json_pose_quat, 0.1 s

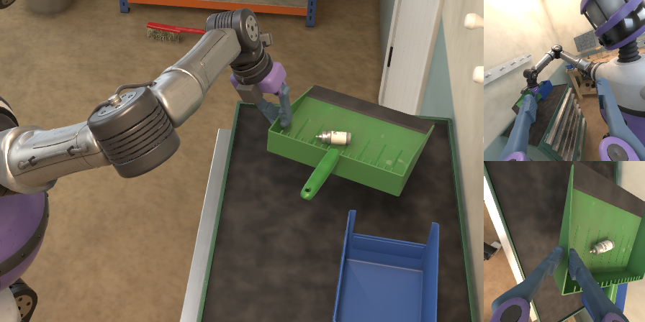R 505 -405 182, 36 -21 -91, 32 -89 33, 3. L 363 112 409, -40 -92 -7, -91 40 -13, 100. Camera -243 -1206 1106, 46 56 -69, 78 -62 2
{"right": {"position": [0.505, -0.405, 0.182], "rotation": [0.140, 0.958, 0.192, 0.162], "gripper": 0.003}, "left": {"position": [0.363, 0.112, 0.409], "rotation": [0.544, 0.360, -0.636, 0.412], "gripper": 0.100}}

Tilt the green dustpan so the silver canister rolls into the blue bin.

{"right": {"position": [0.483, -0.427, 0.185], "rotation": [0.154, 0.966, 0.138, 0.152], "gripper": 0.000}, "left": {"position": [0.362, 0.112, 0.409]}}
